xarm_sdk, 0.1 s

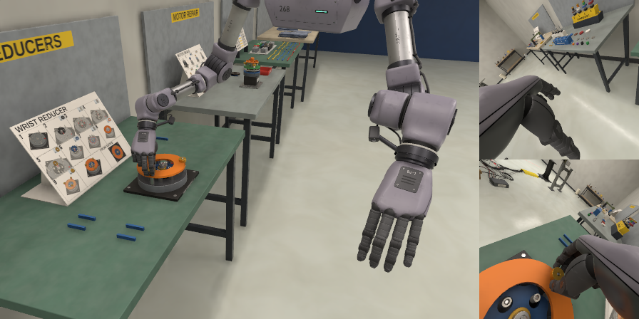R 424 -355 96, -1 0 -100, 82 58 -1, 21, tips 14 29 125, 22 65 126, 5 65 125, -11 40 63, -27 37 57. L 592 425 300, 0 0 -100, -100 0 0, 96, tips 15 12 123, 26 -105 124, 5 -106 125, -16 -106 122, -40 -102 103. Base. Camera 1125 490 692, -73 -50 -46, -57 82 3
right.set_servo_cartesian([423.6, -354.7, 96.5, -179.5, -0.3, 125.4])
right.set_gripper_position(183)
right.move_thumb(14.4, 29.2, 124.5)
right.move_index(22.0, 64.5, 126.0)
right.move_middle(5.0, 65.1, 125.3)
right.move_ring(-11.3, 39.9, 63.1)
right.move_little(-27.1, 37.4, 56.8)
left.set_servo_cartesian([592.4, 424.7, 299.8, 180.0, -0.1, -90.0])
left.set_gripper_position(850)
left.move_thumb(15.1, 12.0, 123.1)
left.move_index(25.9, -105.4, 124.4)
left.move_middle(5.0, -106.2, 125.3)
left.move_ring(-16.1, -106.3, 121.7)
left.move_little(-39.7, -102.0, 103.2)
base.move(0.0, 0.0, 0.0)

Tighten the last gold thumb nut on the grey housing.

right.set_servo_cartesian([424.4, -354.0, 96.5, -179.7, 0.1, 98.4])
right.set_gripper_position(52)
right.move_thumb(15.6, 38.1, 122.6)
right.move_index(21.0, 58.7, 124.5)
right.move_middle(5.0, 61.3, 123.8)
right.move_ring(-11.4, 39.9, 60.1)
right.move_little(-27.0, 37.4, 54.9)
left.set_servo_cartesian([592.6, 424.7, 299.9, 180.0, 0.0, -90.0])
